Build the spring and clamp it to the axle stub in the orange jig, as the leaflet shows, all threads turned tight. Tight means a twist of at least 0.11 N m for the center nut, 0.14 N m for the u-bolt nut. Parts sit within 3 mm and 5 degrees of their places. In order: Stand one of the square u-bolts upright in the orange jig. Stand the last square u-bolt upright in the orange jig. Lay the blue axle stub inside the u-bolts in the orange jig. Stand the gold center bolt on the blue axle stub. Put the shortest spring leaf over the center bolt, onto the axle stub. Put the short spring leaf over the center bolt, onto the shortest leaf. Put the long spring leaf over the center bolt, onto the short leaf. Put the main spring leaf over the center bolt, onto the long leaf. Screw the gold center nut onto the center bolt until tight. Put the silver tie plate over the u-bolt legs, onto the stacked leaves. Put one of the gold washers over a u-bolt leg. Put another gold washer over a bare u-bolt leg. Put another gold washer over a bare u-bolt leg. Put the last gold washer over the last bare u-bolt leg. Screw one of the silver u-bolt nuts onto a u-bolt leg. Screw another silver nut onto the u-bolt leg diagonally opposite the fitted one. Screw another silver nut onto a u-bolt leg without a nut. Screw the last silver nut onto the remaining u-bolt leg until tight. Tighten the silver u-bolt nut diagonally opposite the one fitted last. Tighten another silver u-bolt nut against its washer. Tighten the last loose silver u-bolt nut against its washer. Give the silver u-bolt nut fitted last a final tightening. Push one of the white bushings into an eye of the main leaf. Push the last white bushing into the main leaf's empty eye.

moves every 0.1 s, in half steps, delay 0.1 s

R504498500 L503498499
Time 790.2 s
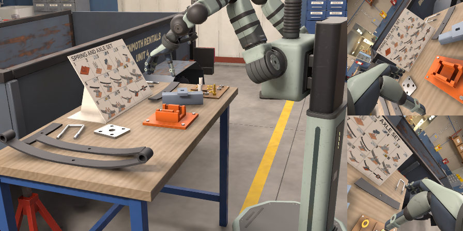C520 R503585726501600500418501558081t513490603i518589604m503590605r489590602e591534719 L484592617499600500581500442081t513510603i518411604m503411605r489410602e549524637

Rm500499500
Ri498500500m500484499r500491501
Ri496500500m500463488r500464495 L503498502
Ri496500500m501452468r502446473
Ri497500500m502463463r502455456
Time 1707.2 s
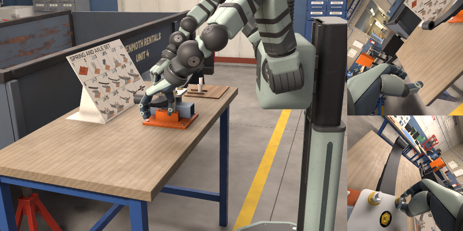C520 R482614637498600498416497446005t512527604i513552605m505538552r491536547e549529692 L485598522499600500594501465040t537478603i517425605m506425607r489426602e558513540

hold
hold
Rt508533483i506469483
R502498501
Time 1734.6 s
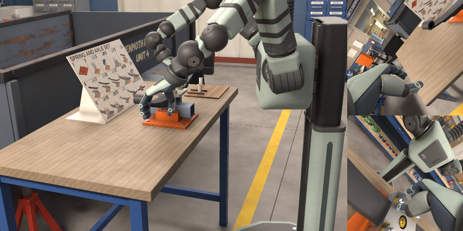C520 R501614647504600498589496454009t513525605i514555606m505538552r491536547e537532675 L485598522499600500594501465040t537478603i517425605m506425607r489426602e558513540

R503500502500474500500t500493500i500507499m500499504r500499504
Rt500495500i499506500m500498506
R502500504500498500500i499502500m500500506r500499505
Rm500500505r500499505
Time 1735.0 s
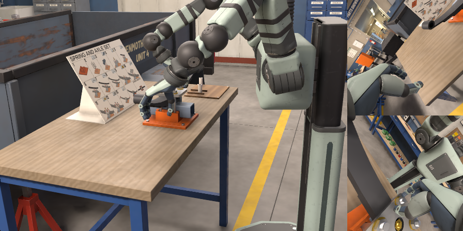C520 R501614647504600499598496480017t513519604i513560605m505537556r491535550e535532668 L485598522499600500594501465040t537478603i517425605m506425607r489426602e558513540

Rm500500504r500499504
Rm500500502r500500503
Rm500500502
R502498501500502500500t500502500i500499500
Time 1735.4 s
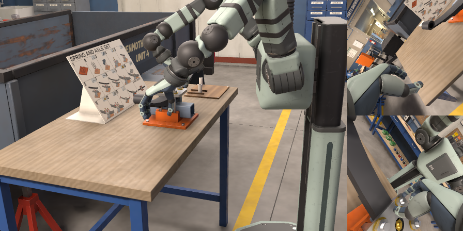C520 R501614648504600499598496480017t512518604i513560605m506537561r491534555e535532668 L485598522499600500594501465040t537478603i517425605m506425607r489426602e558513540

R504500500500514500500t500505500i500495500
R504502500500526500500
R503502502500520500500t500504500i500495500
R503500502t500504500i500495500
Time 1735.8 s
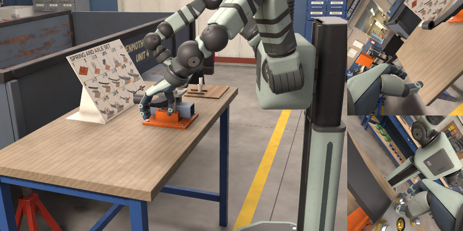C520 R502614647504600499595496469011t513523604i513556605m506537562r491534555e536532671 L485598522499600500594501465040t537478603i517425605m506425607r489426602e558513540

Ri500495500
Rt500504500i500495500
R502498501500502500500t500505498i501493498
Rt502519493i504482492m500500498r500500498
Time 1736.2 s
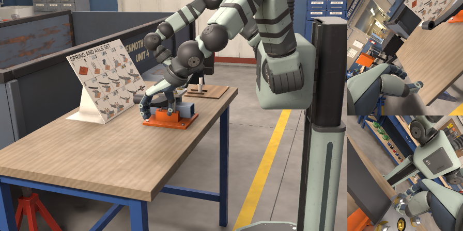C520 R502614647504600499595496468008t513524605i513553606m506537562r491534555e536532672 L485598522499600500594501465040t537478603i517425605m506425607r489426602e558513540

R502500501499506502500t504530486i506471484m500500497
R502500501499516502500t504532484i506469482r500500498
R503498502500542500500m500500497r500500498
R502498501500564500500m500500497r500500498
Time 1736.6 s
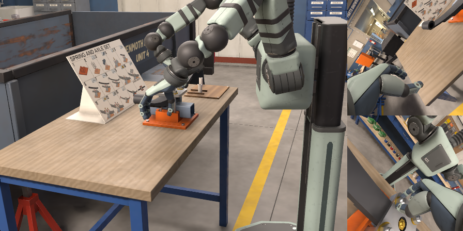C520 R502614647504600498591496459005t512526604i514552605m506537559r491534553e536532674 L485598522499600500594501465040t537478603i517425605m506425607r489426602e558513540

R503498499498548499500r500500498e515504557
Rt509531485m500500497r500500498
hold
Rt511531484i505470483m500500498r500500498
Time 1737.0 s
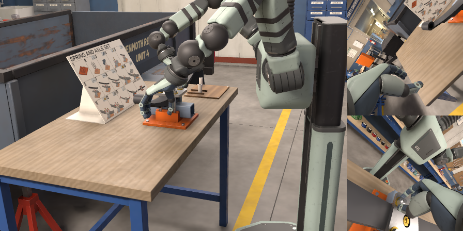C520 R502614648504600497577495436005t508527604i514551605m506537556r491534551e539533684 L485598523499600500594501465040t537478603i517425605m506425607r489426602e558513540

R501498498501500503500t511532484m500500498r500501498
R499498497501504503500
R499498497499508502500
Rt512532484m500501499r500501498
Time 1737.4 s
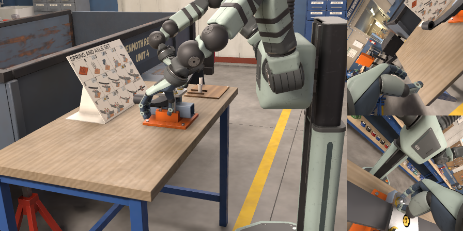C520 R502614647504600497575495434005t508526604i515551605m506537554r491535549e539533684 L485598522499600500594501465040t537478603i517425605m506425607r489426602e558513540

hold
R499500497502500501500
hold
Rt513532483i505471484
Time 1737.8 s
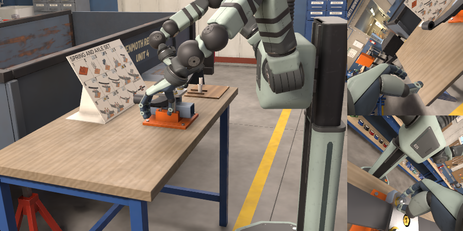C520 R502614647504600497574495433005t508526604i515551605m506538553r491536547e540533685 L485598522499600500594501465040t537478603i517425605m506425607r489426602e558513540

hold
R498500496499502502500
R498500496499504502500
R498498496
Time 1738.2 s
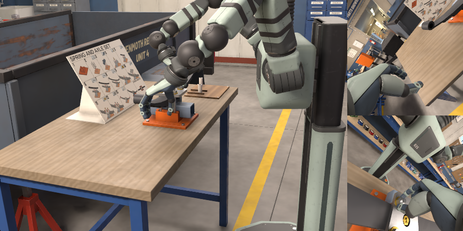C520 R502614647504600497574495433006t510526604i514551605m506538553r491536547e539533685 L485598522499600500594501465040t537478603i517425605m506425607r489426602e558513540

hold
hold
hold
hold
